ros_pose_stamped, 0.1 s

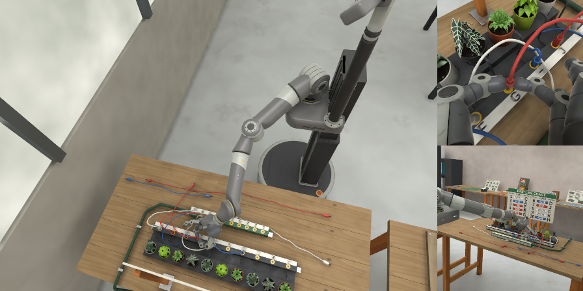R 511 788 75, 56 49 -67, 66 -75 0, 7, tips 0 -17 157, 30 95 176, 0 13 160, -30 94 176. Base. Camera 205 1032 1547, 19 -47 -86, -97 -22 -9
pose: {position: {x: 0.5110, y: 0.7883, z: 0.0746}, orientation: {x: -0.855, y: -0.319, z: -0.382, w: 0.145}}
gripper: {position: 0.0069}
thumb: {thumb_x: 0.0000, thumb_y: -0.0170, thumb_z: 0.1573}
index: {index_x: 0.0303, index_y: 0.0953, index_z: 0.1760}
middle: {middle_x: 0.0000, middle_y: 0.0132, middle_z: 0.1598}
ring: {ring_x: -0.0303, ring_y: 0.0944, ring_z: 0.1758}
base: {forward: 0.0000, left: 0.0000, turn_left: 0.000}

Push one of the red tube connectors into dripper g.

pose: {position: {x: 0.5106, y: 0.7882, z: 0.0742}, orientation: {x: -0.855, y: -0.320, z: -0.383, w: 0.145}}
gripper: {position: 0.0000}
thumb: {thumb_x: 0.0000, thumb_y: -0.0006, thumb_z: 0.1481}
index: {index_x: 0.0303, index_y: 0.0955, index_z: 0.1759}
middle: {middle_x: 0.0000, middle_y: -0.0131, middle_z: 0.1424}
ring: {ring_x: -0.0303, ring_y: 0.0948, ring_z: 0.1757}
